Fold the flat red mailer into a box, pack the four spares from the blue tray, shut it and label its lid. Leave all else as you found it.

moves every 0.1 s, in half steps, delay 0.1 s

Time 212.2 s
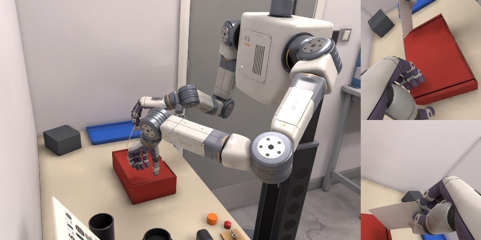C525 R468633523445583504417445504000t515541624i522552625m505551626r488545620l473549610e555638587 L483649471513599497558490419048t515484624i521422625m504422625r488421622l473419609e558598408

R552528419526476558500t501512496i498492497r500501500e490496518
R539538443523478553500t501513495i498491496m500493496e483496520
R527552462518482541500e486496514
R520558481511488526500e491498508
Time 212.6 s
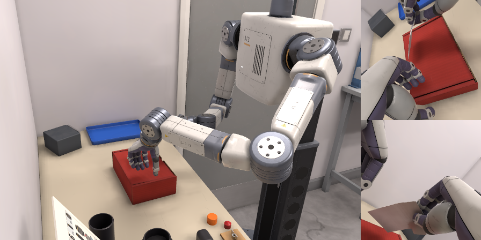C525 R478639505416555504445418483000t515541624i520552625m504551626r488546620l473549610e554637589 L483649471513599497558490419048t515484624i521422625m504422625r488421622l473419609e558599408

R517554495t501508498i500493498m500495498e500498506
R518546505501498504500e506500506
R518542510t501508497e508500506
R521540510
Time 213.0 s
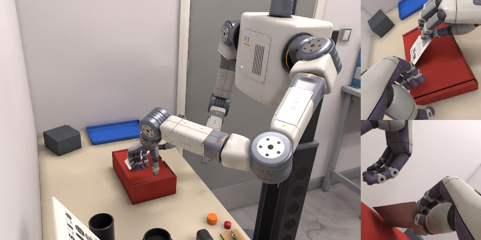C525 R481647504412547503453414478000t515540624i521552625m504551626r488546621l473549610e554637590 L483649471513599497558490419048t515484624i521422625m504422625r488421622l473419609e558598408

R518538510
R515536507
R511532506
R506524503 L491504517
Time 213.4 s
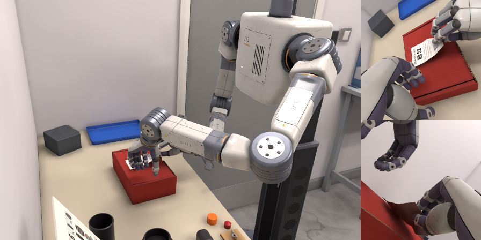C525 R485655506412547503454414478000t515540624i521552625m504550626r488546621l473549610e556637591 L483649471513599497558490419048t515484624i521422625m504422625r488421622l473419609e558599408

L478508546
R500506500 L466512574
L461514583500502500500
L462518579
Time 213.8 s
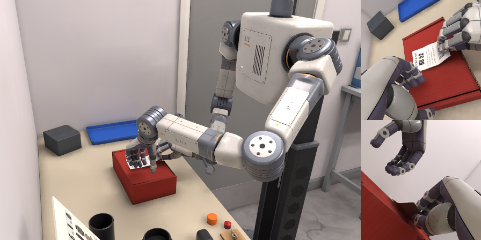C525 R486658506412547503454414478000t515540624i521552625m504550626r488547621l473549610e556637590 L480650478514599497558490419048t515484624i521422625m504422625r488421622l473419609e553600413

L469524566
R500498500t500510497i500494497m501498498 L477528548
L487532530
L493534515
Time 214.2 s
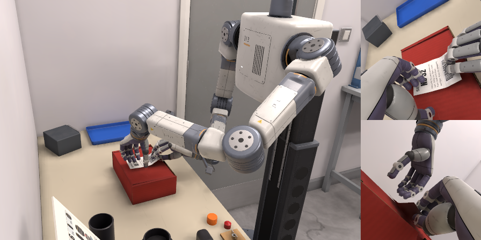C525 R486658506412547503453414478000t515540624i521552625m504550625r488547621l473549610e556637590 L473655492514599497557489419048t515484624i521422625m504422625r488421622l473419609e544603426

L496536510
L497528506
hold
Rm500495498 L501516499m500496502
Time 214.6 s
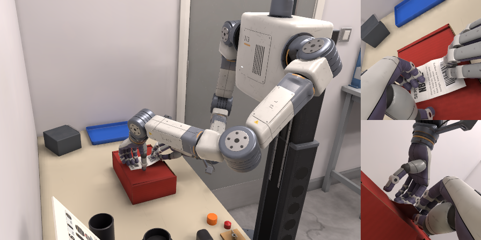C525 R486658506412547503454414478000t515540624i521552625m504551625r488547621l473549610e556637590 L472659495513599498557491419045t515484624i521423625m504426624r488423621l473419609e544605428

Rt500512496i499493497 Lm500495502
Rt499510496 Lm500494502
Rt500509497i499494498 Lm500493503
Rt500510497 L503514497497500497500i499498500m500492503r500498500
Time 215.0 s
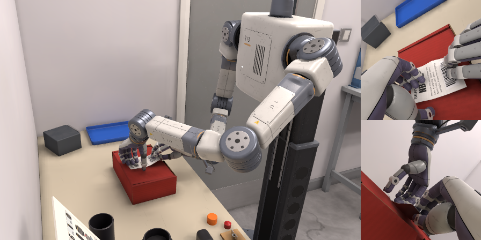C525 R486658506412547503454414478000t515540624i521552625m504551626r488547621l473549610e556637590 L472659495512599498558492419045t515484624i521424625m504426624r488423621l473419609e544605428

Rt500505498i500497499m500498499 Lm500491503r500497500
R499498499t500501500i501500500m500501500r500501500 Li499497501m499490504
Rt500498500i500502500m500502500r500502500l500502500 Lm499489504
R499496499t500496500i500505500m500504500r500505500l500505500
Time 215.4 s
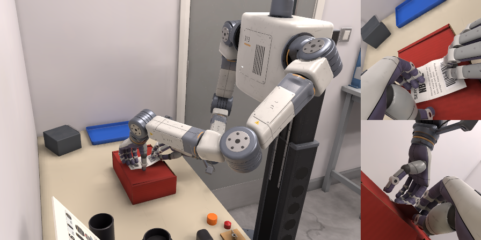C525 R486658506412547503454414478000t515539624i521552625m504551626r488547621l473549610e556637590 L472659495512599498558492419045t515484624i521423625m504426624r488421621l473419609e545605428

R499496501t500490499i500514501m500511499r500511500l500511500 Lm500488503r500501500
R499494501t500486499i500512500m500511499r500516501l499515500 Li501497500m500487503
Rt500487499m500510500r500512501l500510500
R503496500t499491500r500508501l500507500 Lm500486504
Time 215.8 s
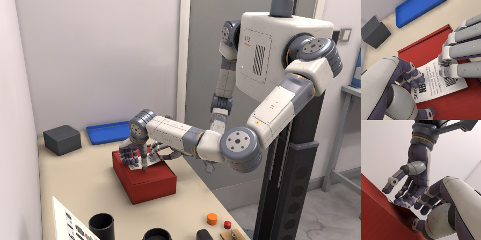C525 R485657506412547503454414478018t516530624i521564626m504561625r488559621l473560610e556637591 L472659495512599498558492419045t515484624i521423626m504426624r488421621l473419609e545605428

Rt498494499l500505500 Lm499485504
R504498501t498495500 Lm499484504
R508500503 Lm499483504
R518500507
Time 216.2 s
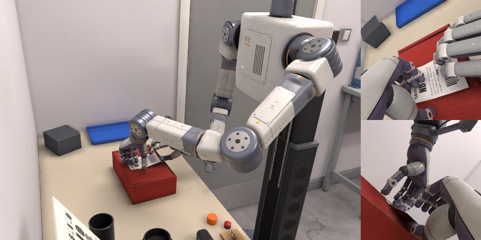C525 R485656506412547503454414478027t516524624i521566625m504566625r488567622l473569610e556637591 L472659495512599498558492419047t515484624i521421626m504425624r488421621l473419609e545605428

R525502512t497498500 Lm499482504
R532502513 Lm499481504
R534500515t496498500 Li500501500
R537500515t495498500 Li500502499m498483503
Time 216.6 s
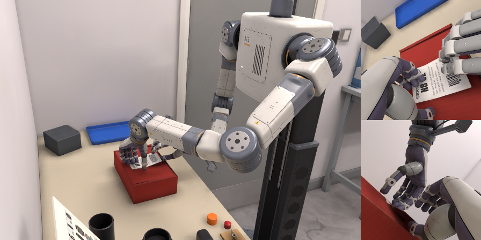C525 R489656508412547503454414478026t517525624i521566625m504566625r488567622l473569610e558637593 L472659495511599498557492418049t515484624i521420626m505422625r488421621l473419609e545605428

R534498517499500496500 Li500502500
R531492523499498493500t496500500 L500520492m497487503
R515478538492492486500t501503500 Lm497489503
R503464558485482476500t502504500 Lm498491503
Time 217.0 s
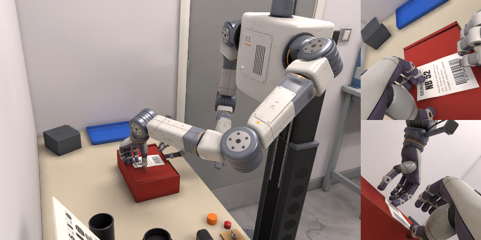C525 R495655511413548502452415478028t513523624i521566625m504566625r488567622l473569610e561636596 L472658495511599498557492418050t515485624i521422626m504417626r488421621l473419609e545605428

R495450572481476469500 Lm498492503
R492444575478474466500e468428631 Lm498493503
R495452558482478473500 Lm498493503
R497474531490488484500 Lm498493503
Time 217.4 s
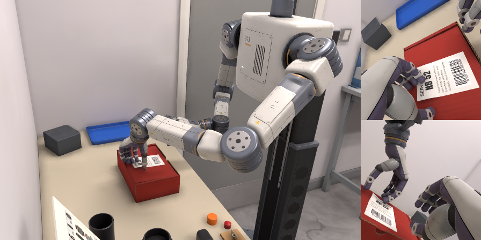C525 R496647523424563484440423480024t515527624i521566625m504566625r488567622l473569610e559626617 L472658495511599499557493418050t515485624i521422626m504418626r488421621l473419609e545605428

R496494507 Lm498494502
Lm498494502
Lm498495502
Lm498496502
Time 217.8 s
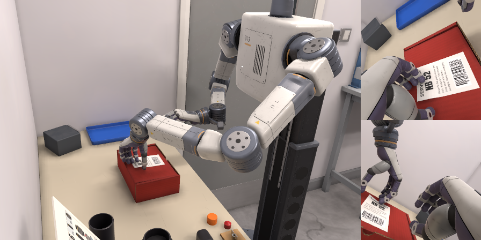C525 R496644526429567478436426480024t515527624i521566625m504566625r488567622l473569610e556621625 L472658495511599499557493418050t515485624i521422626m504418626r488421621l473419609e545605428

Lm498497502
R496502499 Lm499497502
R493504498 Lm499498502
hold
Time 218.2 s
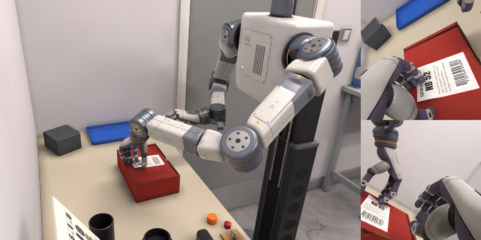C525 R496644526429567478436426480024t515527624i521566625m504566625r488567622l473569610e556621625 L472658495511599499557493418049t515485624i521422626m504419626r488421621l473419609e545605428

Lm499499502
hold
Lm499500502
L502518490
L502494490m499500502
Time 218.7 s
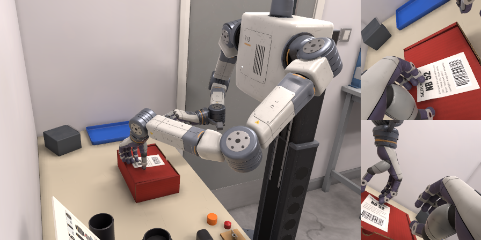C525 R495644526429567478436426480024t515527624i521566625m504566625r488567622l473569610e556621625 L472659496511599499557493418049t515485624i521422626m504420626r488421621l473419609e545605428

L504464490m499501501e490476484
L516458499
L532470513m501502499
L546500522m501502499
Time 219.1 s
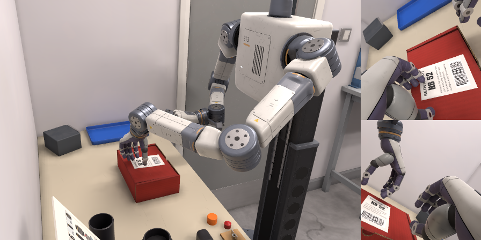C525 R495644526429567478436426480024t515527624i521566625m504566625r488567622l473569610e556621625 L474653495513599497557490419049t515485624i521422626m503420627r488421621l473419609e544602425

L545518520m501501499
L527540513
L510554504
R499500499 L497544500
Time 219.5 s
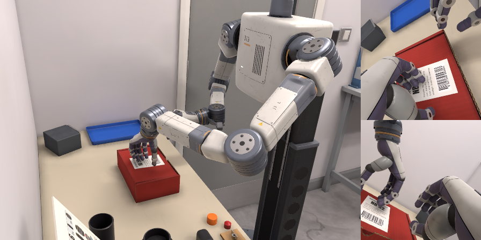C525 R495644526429567478436426480024t515527624i521566625m504566625r488567622l473569610e556621625 L481659498513599497557490419048t515485624i521422626m504422625r488421621l473419609e548606425

L499524499
hold
L502518493m499496502
L502490493i500498500m499495502
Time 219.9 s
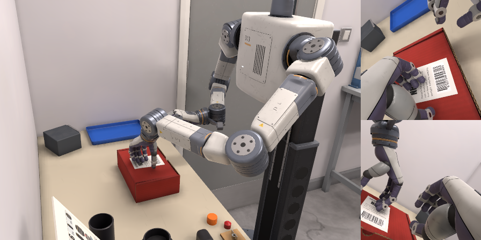C525 R495644526429567478436426480024t515527624i521566625m504566625r488567622l473569610e556621625 L480659499511599498558492419045t515485624i521423625m504425624r488422621l473419609e548606425

L503458494m499494502
L514450503m500495502
L532466516m501500500
L548502521i500501500m500502499
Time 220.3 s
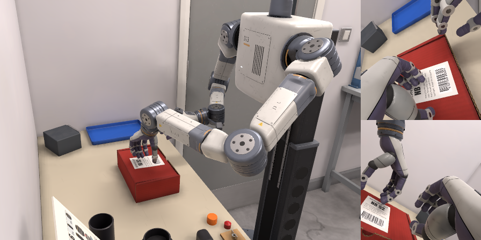C525 R495644526429567478436426480024t515527624i521566625m504566625r488567622l473569610e556621625 L482653499513599497558490419050t515485624i521421625m504419626r488421621l473419609e547604424

L545520520
L528540512
L507552504m500501500
L500546500
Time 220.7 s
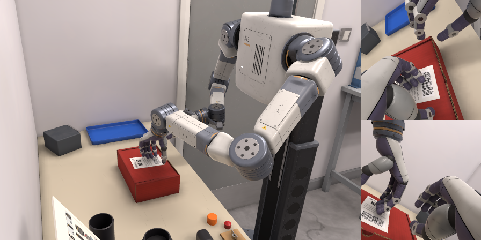C525 R495644526429567478436426480024t515527624i521566625m504566625r488567622l473569610e556621625 L489659502513599497558490419048t515485624i521422625m504422625r488421621l473419609e551608423

L497522500
Lm500497502
Li500498500m500496502
L501500496
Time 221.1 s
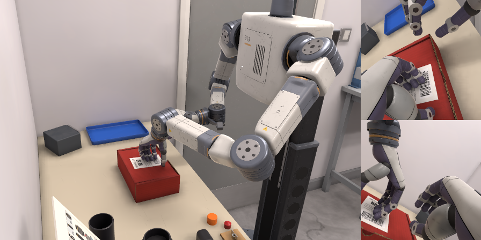C525 R495644526429567478436426480024t515527624i521566625m504566625r488567622l473569610e556621625 L489660503511599498557492419045t515485624i521424625m504425624r488422621l473419609e552609424

L503480494m500495503
L501460496m500495503
L499446499m500498500e483474488
L500458500m500501499
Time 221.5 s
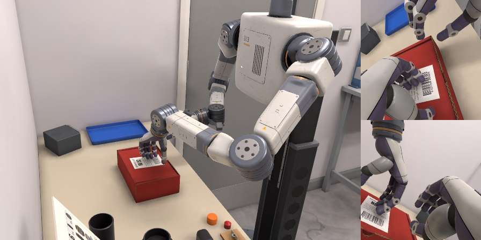C525 R495644526429567478436426480024t515527624i521566625m504566625r488567622l473569610e556621625 L489655502513599497557490419049t515485624i521422625m504420627r488421621l473419609e551607423

Lm500502499
L500496500
hold
hold
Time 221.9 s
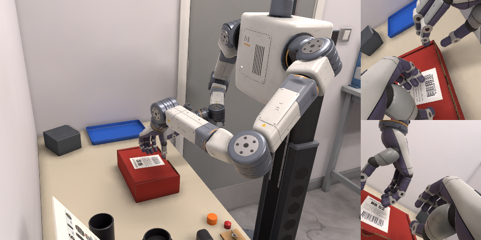C525 R495644526429567478436426480024t515527624i521566625m504566625r488567622l473569610e556621625 L489651502513599497557490419048t515485624i521422625m504422625r488421621l473419609e549605422

L518516510500504500500
L535534519500506500500
L532554516
L511558506
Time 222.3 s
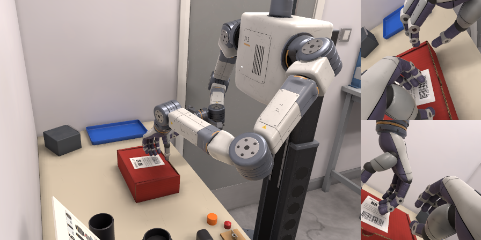C525 R495644526429567478436426480024t515527624i521566625m504566625r488567622l473569610e556621625 L493655504513599496555490417048t515485624i521422625m504422625r488421621l473419609e550606422

L499544499
hold
hold
Lm500496502
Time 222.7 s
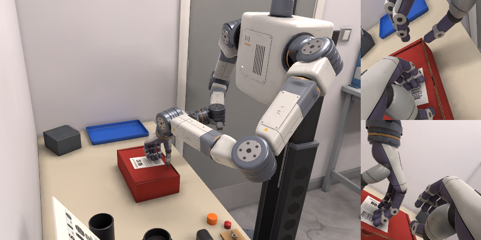C525 R495644526429567478436426480024t515527624i521566625m504566625r488567622l473569610e556621625 L493660505512599498555492417046t515485624i521422625m504425624r488422621l473419609e552609423

Li500500501
Lm499495503
Lm499494503r499499501
hold
Lm499493503
R491502508500500497500t500487500i500513500m500513500r500513500l500512500 L500504494t500511501i500486500m499482503r500491500l500489499
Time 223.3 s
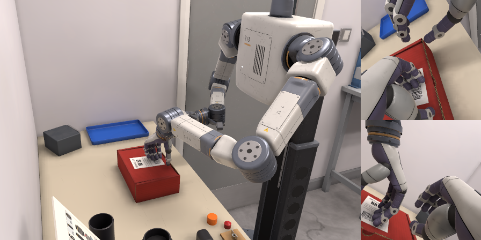C525 R495644526429567478436426480024t515527624i521566625m504566625r488567622l473569610e556621625 L493660505511599498555492417046t515485624i521423626m504425624r487421622l473419609e553609423

R481500527500502494500t500475500i500525500m500522500r500522500l500523499 L500478494t500523500i500471498m499467501r500474499l500480495
R471500542502502493500t500467500i500533500m500529501r500532500l498528495 L500454489497498497500t500521499i500468495m500464500r501470499l500480493
R467500549503504492500t501473499i500524500m500522501l501518494 L503436483500496500500t500516498i500487498m500469495r500483499
R470498549503504492500m500518499r500516499l501510495 L512434455501488504500m501494499
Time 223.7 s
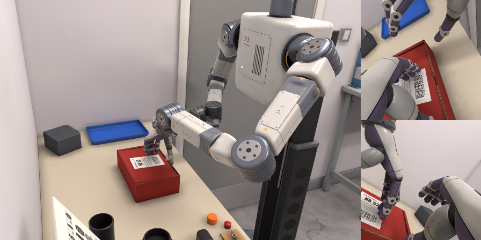C525 R491644531431570479433428480083t514497625i521598626m504593626r488596623l471596607e555619628 L493654503512599497556490418096t515506624i521392623m504391625r488393622l472398604e552608422

R472498546503504492500i500505499r500508499l500506497 L524442421503480509500t500504499m500505500r500501500
R472498546503502492500l499504498 L531452392504472513500m500509502
R471500545503502492500t500499500e473456535 L533456385504470513500
R471500548503504492500e473454532 L533456385505470511500
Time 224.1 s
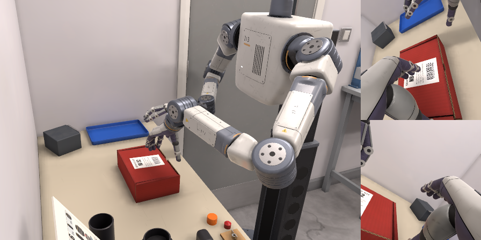C525 R486644541435574481429433480096t515488623i521605624m504606625r488607622l472604602e551611635 L498643488506600500567496426096t515512623i521394624m504392625r488393621l472396602e561603410

R470498549502504493500e474454531 L533456387505470511500m500501500
R470498549502504493500 L534456389504470513500
R470500546503504492500 L536458387504470513500
R475500538 L528464408504476510500
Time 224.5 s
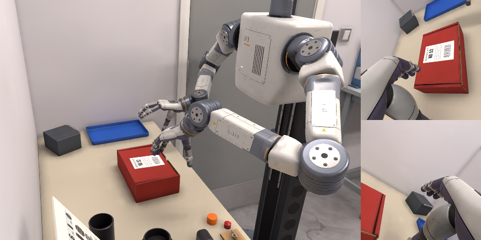C525 R479644551440578484424437481096t515488623i521606624m504606625r488607622l472604602e545600643 L505634464495600504582506443096t515512623i521394624m504394625r488393621l472396602e587593393

R487500521 L515480449
L503494486
hold
hold
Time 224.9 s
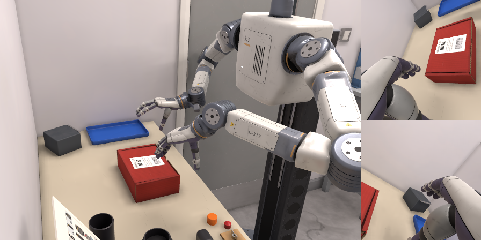C525 R478644554440579485423439481096t515488623i521606624m504606625r488607622l472604602e544597644 L506631457493600505585509448096t515512623i521394624m504394625r488393621l472396602e594589390

hold
hold
R503500500
R504500501 L500502500
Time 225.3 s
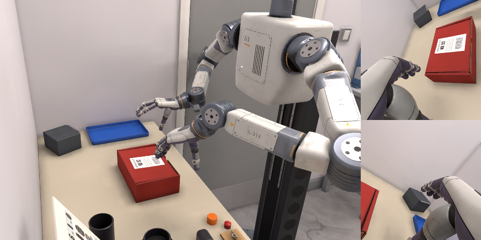C525 R478644554440579485424438481096t515488623i521606624m504606625r488607622l472604602e544597644 L507631457493600505585509448096t515512623i521394624m504394625r488393621l472396602e594589390

hold
R503498500
L501500499
hold
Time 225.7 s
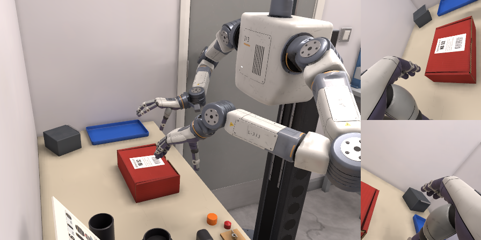C525 R478644554440579485423438481096t515488623i521606624m504606625r488607622l472604602e544597644 L507631457493600505585509448096t515512623i521394624m504394625r488393621l472396602e594589390

hold
hold
hold
hold
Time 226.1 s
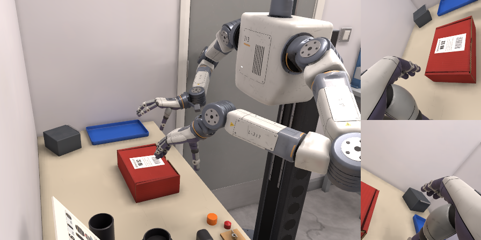C525 R478644554440579485423438481096t515488623i521606624m504606625r488607622l472604602e544597644 L507631457493600505585509448096t515512623i521394624m504394625r488393621l472396602e594589390

hold
hold
hold
hold
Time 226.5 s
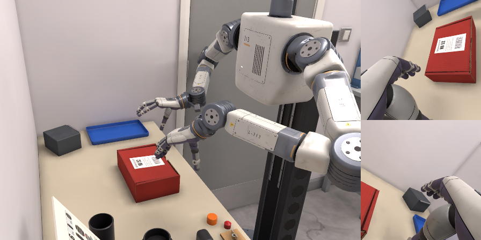C525 R478644554440579485423438481096t515488623i521606624m504606625r488607622l472604602e544597644 L507631457493600505585509448096t515512623i521394624m504394625r488393621l472396602e594589390

done
